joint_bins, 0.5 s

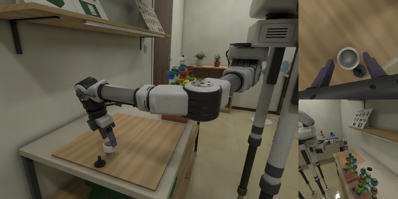R joints -76 84 90 81 81 95 109, 698 282 84, -12 -25 -96, -90 43 0, 66. Torso joints 643. Base. Camera 329 758 434, 37 -88 -30, -92 -39 1

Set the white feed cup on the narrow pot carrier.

128 123 132 126 132 123 130 116 128 128 128 128
